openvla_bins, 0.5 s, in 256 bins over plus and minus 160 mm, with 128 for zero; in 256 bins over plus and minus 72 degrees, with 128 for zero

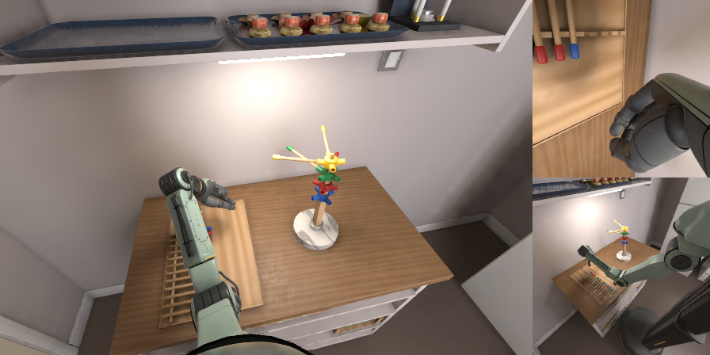R -131 106 871, 79 43 44, -40 -20 90, 0, tips 21 50 146, 30 70 148, 8 69 148, -13 48 75. Base. Head -11 43. Camera 821, 0 -73 -68

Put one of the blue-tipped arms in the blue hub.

49 160 145 132 115 181 27 128 124 129 128 128 128 128 130 129 128 128 130 128 128 128 128 128
